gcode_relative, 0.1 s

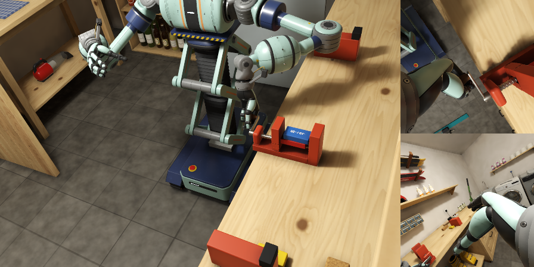R 554 -63 1122, 4 95 -31, 95 6 32, 96, tips 15 -12 123, 21 106 124, 4 106 125, -13 107 122. L 496 394 894, 86 13 -49, 50 -9 86, 0, tips 17 -50 120, 26 -51 126, 5 -39 120, -10 -42 58. Camera 1327 793 1794, -58 -42 -70, -45 88 -16

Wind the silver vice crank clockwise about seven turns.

T1 G91 G1 X0.3 Y0.0 Z-0.2
T2 G91 G1 X18.2 Y0.1 Z13.7
T2 M100 (index) 0.8 -1.2 0.3
